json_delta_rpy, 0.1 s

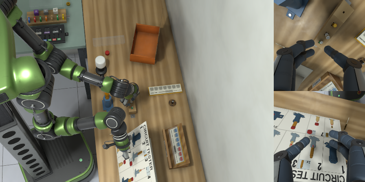R 320 -431 1098, 0 0 -100, 5 100 0, 42, tips 0 -30 145, 12 29 147, -12 29 146. L 498 -173 968, 0 0 -100, 98 19 0, 20, tips 0 19 145, 12 -19 147, -12 -17 147. Camera 96 -885 2705, 24 38 -89, 89 -46 4

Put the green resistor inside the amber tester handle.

{"left": {"position": {"x": 0.7, "y": -1.1, "z": -9.6}}}
